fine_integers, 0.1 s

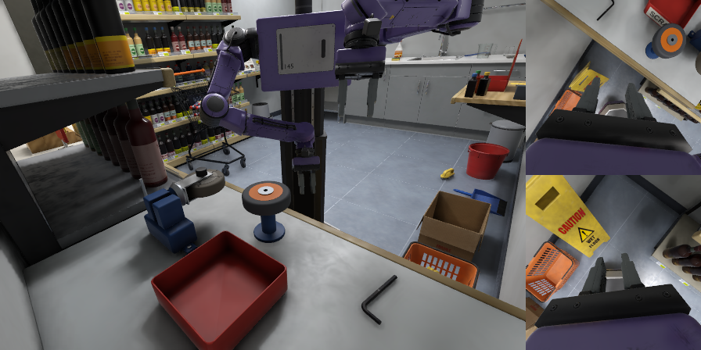R 314 -10 759, 51 3 -86, 13 -99 5, 30. L 573 71 1109, 39 -10 -91, -25 -97 0, 47. Base. Camera 1137 -77 1252, -89 -10 -45, -7 99 -8
31370,-1046,75925,30131,2201,8200,2970,57255,7077,110859,29990,-3830,6393,4693,0,0,0

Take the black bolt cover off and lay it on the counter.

31830,-1027,75704,30160,2176,8084,2970,57981,7107,110471,30010,-3823,6272,4693,4149,-3,-9
